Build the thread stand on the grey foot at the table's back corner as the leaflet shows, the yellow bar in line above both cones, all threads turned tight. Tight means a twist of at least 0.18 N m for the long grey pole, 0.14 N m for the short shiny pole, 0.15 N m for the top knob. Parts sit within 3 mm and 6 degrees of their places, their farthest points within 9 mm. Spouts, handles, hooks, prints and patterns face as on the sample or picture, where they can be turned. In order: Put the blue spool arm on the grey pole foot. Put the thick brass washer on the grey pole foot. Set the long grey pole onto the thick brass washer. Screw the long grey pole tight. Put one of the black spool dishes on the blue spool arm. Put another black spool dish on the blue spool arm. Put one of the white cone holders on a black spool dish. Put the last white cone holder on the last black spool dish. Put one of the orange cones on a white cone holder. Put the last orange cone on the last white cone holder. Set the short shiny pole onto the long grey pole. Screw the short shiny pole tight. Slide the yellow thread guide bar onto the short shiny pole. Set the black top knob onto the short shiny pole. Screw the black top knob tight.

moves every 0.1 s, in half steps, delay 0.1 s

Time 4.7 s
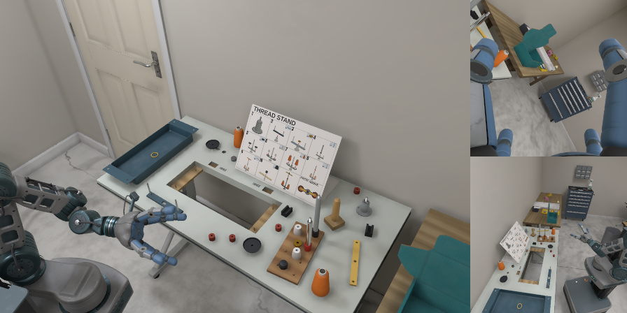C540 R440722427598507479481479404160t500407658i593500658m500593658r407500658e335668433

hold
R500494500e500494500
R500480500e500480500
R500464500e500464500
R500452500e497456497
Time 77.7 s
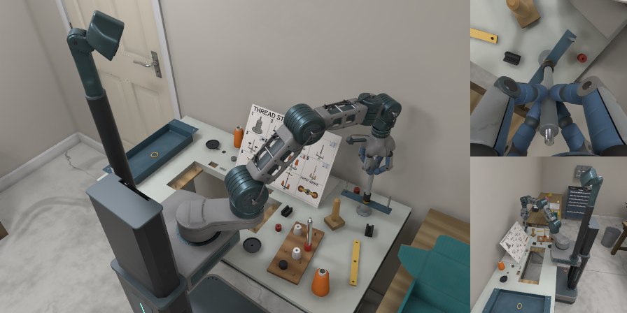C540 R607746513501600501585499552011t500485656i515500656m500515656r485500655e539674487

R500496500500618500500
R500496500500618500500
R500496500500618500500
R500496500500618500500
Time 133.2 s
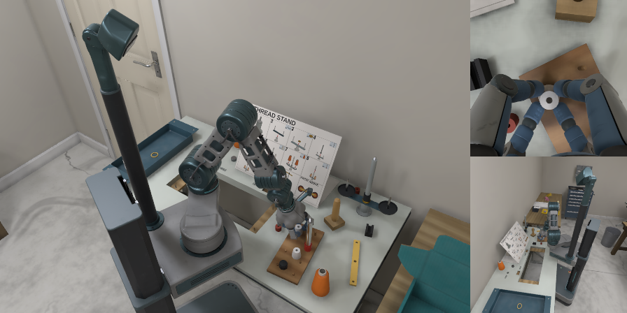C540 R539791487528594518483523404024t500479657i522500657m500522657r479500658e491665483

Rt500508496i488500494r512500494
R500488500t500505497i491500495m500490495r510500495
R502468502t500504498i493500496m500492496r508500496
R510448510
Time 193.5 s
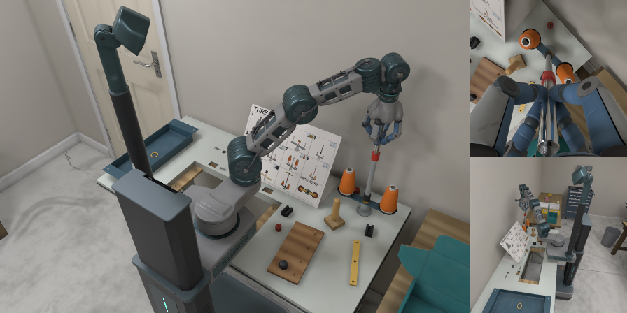C540 R607712513500600500562500422011t500485655i515500655m500515656r485500656e539671509

R500498500500620498500
R500498500500620498500e501510504
R500498500500620500500
R500498500500620500500
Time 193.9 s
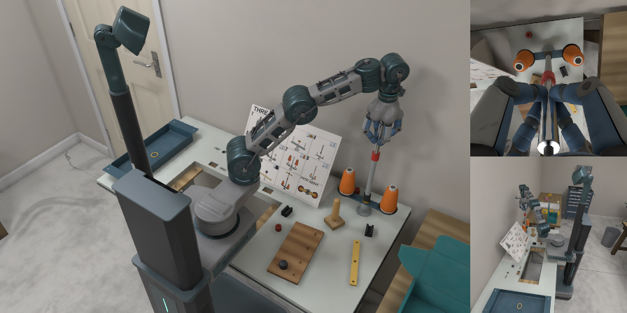C540 R607712513500600500479500402011t500485655i515500655m500515656r485500656e539673509

R500498500500620500500
R500498500500618500500
R500498500500606500500
R500498500500586498500
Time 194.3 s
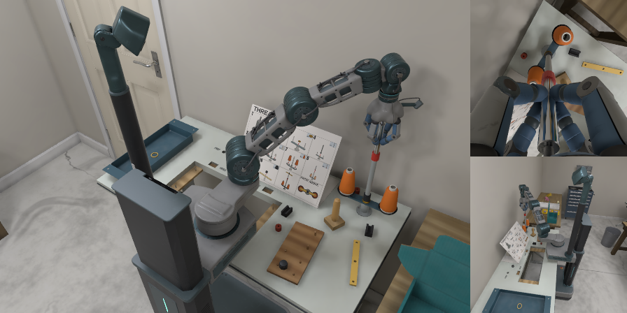C540 R607712513500600500412500452011t500485655i515500655m500515656r485500656e540673509

R500498500500552498500t500524484r540500467
hold
hold
hold
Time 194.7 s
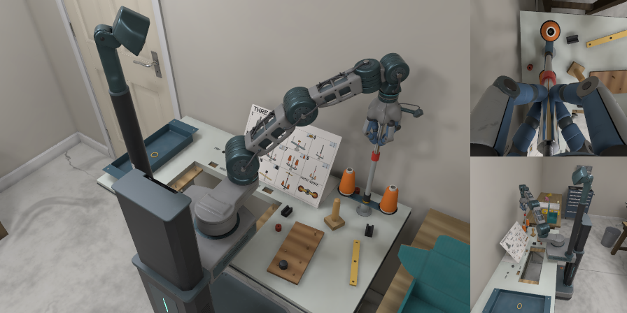C540 R607712513500600500402500481011t500485655i515500655m500515656r485500656e539673509

R500498500500498500500t500513493i478500486m500478486r522500486
R500498500500488500500t500501500i499500500m500501500r499500500e504506501
R500498500500450500500t500498500i502500500m500502500r498500500
R500498500500412500500t500497500i503500500m500503500r497500500
R500500500500392500500
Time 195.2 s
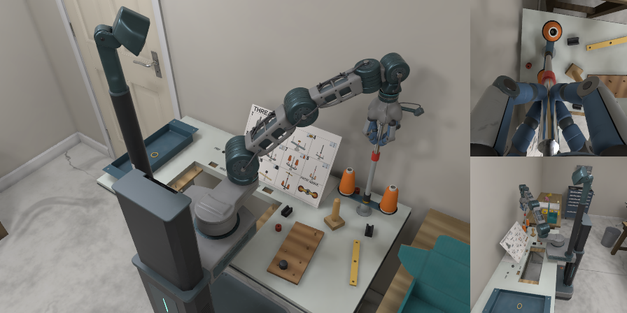C540 R607712513500600500409500458016t500483656i517500656m500518656r482500656e540674509

R500500500500386500500
R500500500500386500500e500498500
R500500500500386500500t500498500i502500500m500502500r498500500
R500500500500386500500t500497501i503500501m500503501r497500501
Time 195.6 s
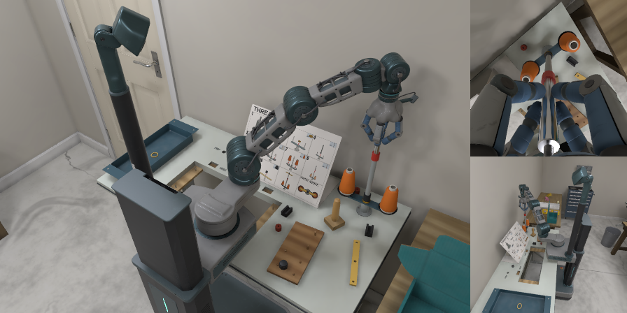C540 R607712513500600500469500405018t500481655i518500656m500519656r481500656e539672509

R500498500500388500500i504500501m500503501r497500501
R500500500500388500500t500497501i503500501m500503501r497500501e500500500
R500500500500386500500t500498501
R500500500500386500500i502500501
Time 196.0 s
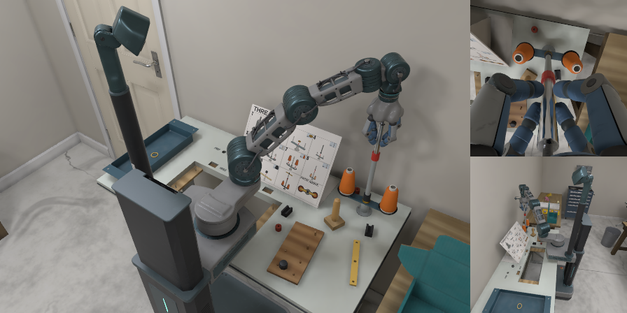C540 R607712513500600500549500413025t500478657i522500657m500522657r478500657e539672509

R500500500500386500500
R500500500500388500500
R500500502500388500500
R500500500500388500500
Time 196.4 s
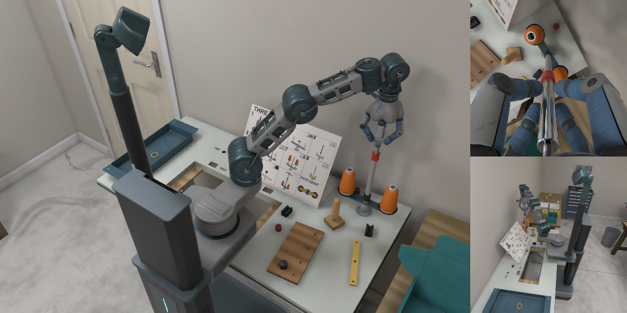C540 R607712513500600500597500477027t500477657i523500657m500523657r477500657e538669508

R500500498500386502500e503500497
R500500500500386500500
R500500500500386500500
R498498500500386500500
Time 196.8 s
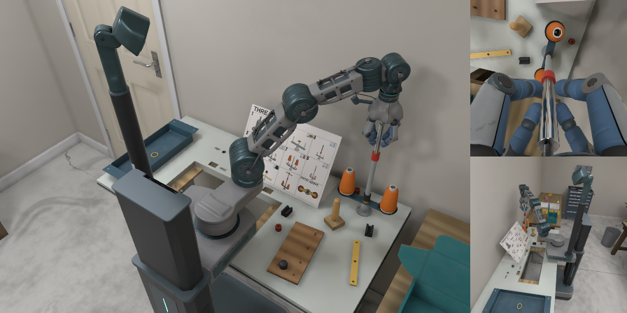C540 R607712513500600500583500556027t500477657i523500657m500523657r477500657e538668507

R500498500500388500500
R500500500500388500500
R500500500498386500500
R500500500500386500500e498496498
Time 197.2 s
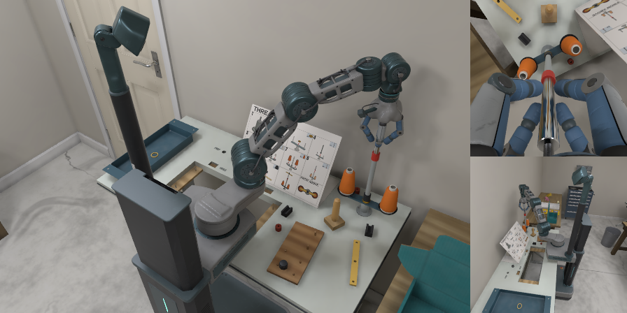C540 R607712513500600500515500599027t500477657i523500657m500523657r477500657e538667506

R500500500500388500500
R500500500500388500500
R500500498500386500500
R500500500500386500500
